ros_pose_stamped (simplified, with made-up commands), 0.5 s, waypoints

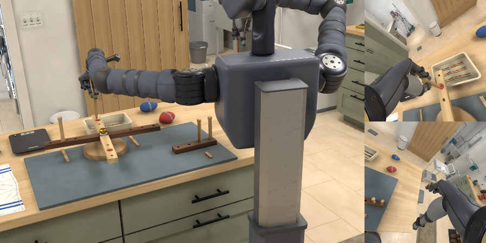R 466 -45 1353, 0 0 -100, 100 0 0, 96, tips 15 -12 123, 21 106 124, 4 106 125, -13 107 122, -28 104 102. L 691 546 1111, 0 0 -100, -91 -41 0, 6, tips 16 -34 125, 25 -53 126, 7 -56 125, -10 -42 56, -22 -42 51. Base. Camera -1292 456 1771, 91 -13 -38, -16 -99 -5
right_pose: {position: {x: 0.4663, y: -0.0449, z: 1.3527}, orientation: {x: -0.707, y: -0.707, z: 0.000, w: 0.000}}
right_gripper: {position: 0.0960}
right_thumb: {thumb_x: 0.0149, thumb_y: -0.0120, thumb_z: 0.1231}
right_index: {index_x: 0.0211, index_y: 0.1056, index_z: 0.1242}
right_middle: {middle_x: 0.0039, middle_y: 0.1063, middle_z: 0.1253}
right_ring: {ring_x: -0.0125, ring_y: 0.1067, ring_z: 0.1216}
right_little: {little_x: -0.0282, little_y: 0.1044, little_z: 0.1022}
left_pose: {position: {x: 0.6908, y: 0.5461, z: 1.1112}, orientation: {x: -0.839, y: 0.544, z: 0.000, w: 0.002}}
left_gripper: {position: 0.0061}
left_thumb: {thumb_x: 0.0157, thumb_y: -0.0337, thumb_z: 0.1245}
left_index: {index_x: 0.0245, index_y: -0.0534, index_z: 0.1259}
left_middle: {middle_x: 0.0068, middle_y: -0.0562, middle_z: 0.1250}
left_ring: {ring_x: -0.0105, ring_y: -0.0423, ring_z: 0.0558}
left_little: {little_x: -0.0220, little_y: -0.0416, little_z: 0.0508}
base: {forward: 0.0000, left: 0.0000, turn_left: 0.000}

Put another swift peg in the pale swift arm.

right_pose: {position: {x: 0.4661, y: -0.0451, z: 1.3527}, orientation: {x: -0.707, y: -0.707, z: 0.000, w: 0.000}}
left_pose: {position: {x: 0.6936, y: 0.5444, z: 1.0989}, orientation: {x: -0.839, y: 0.544, z: -0.008, w: 0.002}}
left_gripper: {position: 0.0000}
left_thumb: {thumb_x: 0.0167, thumb_y: -0.0457, thumb_z: 0.1215}
left_index: {index_x: 0.0219, index_y: -0.0459, index_z: 0.1231}
left_middle: {middle_x: 0.0063, middle_y: -0.0504, middle_z: 0.1222}
left_ring: {ring_x: -0.0105, ring_y: -0.0433, ring_z: 0.0558}
left_little: {little_x: -0.0214, little_y: -0.0411, little_z: 0.0512}
